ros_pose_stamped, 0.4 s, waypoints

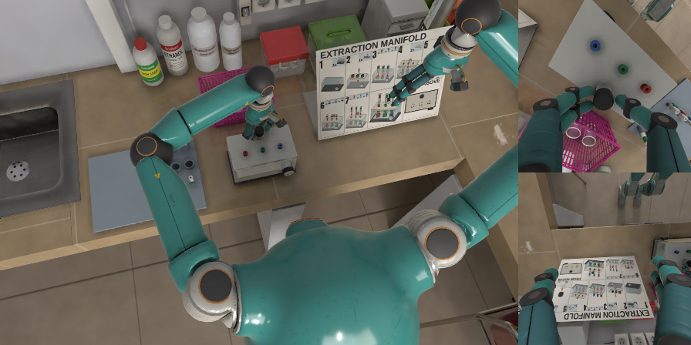R 386 -334 386, 0 1 -100, 0 100 1, 126, tips 0 -75 146, 12 74 147, -12 74 147. L 500 35 152, 0 1 -100, -58 81 1, 29, tips 0 24 145, 12 -22 146, -12 -23 146. Base. Camera -47 169 1156, 38 -10 -92, -23 -97 1
right_pose: {position: {x: 0.3862, y: -0.3336, z: 0.3860}, orientation: {x: 0.000, y: -1.000, z: -0.004, w: 0.001}}
right_gripper: {position: 0.1261}
right_thumb: {thumb_x: 0.0000, thumb_y: -0.0749, thumb_z: 0.1456}
right_index: {index_x: 0.0115, index_y: 0.0736, index_z: 0.1467}
right_middle: {middle_x: -0.0115, middle_y: 0.0736, middle_z: 0.1467}
left_pose: {position: {x: 0.5004, y: 0.0347, z: 0.1523}, orientation: {x: 0.306, y: -0.952, z: -0.005, w: 0.001}}
left_gripper: {position: 0.0292}
left_thumb: {thumb_x: 0.0000, thumb_y: 0.0235, thumb_z: 0.1452}
left_index: {index_x: 0.0115, index_y: -0.0224, index_z: 0.1460}
left_middle: {middle_x: -0.0115, middle_y: -0.0231, middle_z: 0.1462}
base: {forward: 0.0000, left: 0.0000, turn_left: 0.000}

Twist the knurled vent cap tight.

right_pose: {position: {x: 0.3860, y: -0.3334, z: 0.3861}, orientation: {x: 0.000, y: -1.000, z: -0.005, w: 0.001}}
left_pose: {position: {x: 0.4998, y: 0.0334, z: 0.1531}, orientation: {x: 0.601, y: -0.799, z: -0.004, w: -0.002}}
left_gripper: {position: 0.0304}
left_thumb: {thumb_x: 0.0000, thumb_y: 0.0244, thumb_z: 0.1452}
left_index: {index_x: 0.0115, index_y: -0.0231, index_z: 0.1460}
left_middle: {middle_x: -0.0115, middle_y: -0.0235, middle_z: 0.1462}
